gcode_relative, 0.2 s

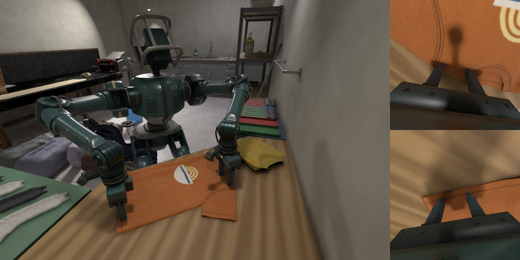R 538 -273 816, 0 0 -100, -100 5 0, 51. L 556 106 816, 1 1 -100, -100 5 -1, 51. Base. Camera 1012 -235 1300, -81 38 -44, 42 91 -1

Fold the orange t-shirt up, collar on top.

T1 G91 G1 X0.0 Y0.1 Z-3.4
T2 G91 G1 X0.0 Y0.0 Z-3.5
